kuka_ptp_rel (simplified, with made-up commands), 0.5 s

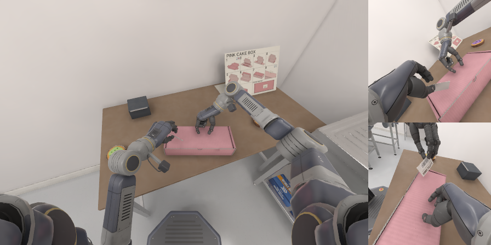R joints 27 66 -72 54 102 -89 -56, 504 -99 87, -36 2 -93, 7 100 -1, 22, tips 14 21 124, 15 73 126, 6 44 74, -10 40 66, -21 39 59. L joints 39 -11 -47 128 21 -56 -24, 438 48 156, 44 -30 -84, -76 37 -53, 12, tips 15 -38 124, 20 -64 125, 6 -67 126, -10 -40 66, -21 -39 60. Torso joints 576. Base. Head 0 50. Camera 110 0 633, 64 0 -77, 0 -100 0

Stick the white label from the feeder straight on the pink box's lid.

R: PTP_REL {A1 10.44, A2 0.30, A3 0.01, A4 8.43, A5 -1.24, A6 4.47, A7 8.78}
R: GRIP(9.8)
R: SET_thumb({thumb_x -0.4, thumb_y 3.8, thumb_z 0.0})
R: SET_index({index_x 0.8, index_y -6.1, index_z -0.7})
L: PTP_REL {A1 0.99, A2 -5.21, A3 -7.74, A4 -7.95, A5 -4.74, A6 21.14, A7 9.95}
L: GRIP(11.8)
